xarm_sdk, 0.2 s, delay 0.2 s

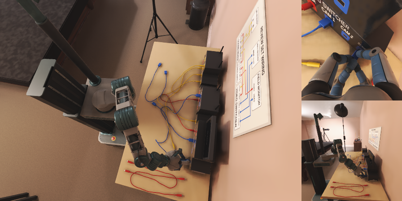R 603 -313 28, 63 9 -77, -5 -99 -16, 1, tips 0 -11 158, 31 0 157, 0 9 156, 8 0 142. Base. Camera 507 -336 1064, -13 36 -92, 99 11 -10
arm.set_servo_cartesian([602.6, -313.4, 27.6, -168.0, -38.1, -10.4])
arm.set_gripper_position(6)
arm.move_thumb(0.0, -10.9, 157.6)
arm.move_index(31.0, 0.0, 157.1)
arm.move_middle(0.0, 9.3, 156.4)
arm.move_ring(8.2, 0.0, 141.8)
base.move(0.0, 0.0, 0.0)

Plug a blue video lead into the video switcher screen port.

arm.set_servo_cartesian([605.7, -313.2, 27.5, -168.1, -38.3, -10.3])
arm.set_gripper_position(0)
arm.move_thumb(0.0, -6.8, 156.2)
arm.move_index(31.3, 0.0, 157.7)
arm.move_middle(0.0, 1.4, 151.5)
arm.move_ring(7.4, 0.0, 143.5)
base.move(0.1, 0.0, 0.0)
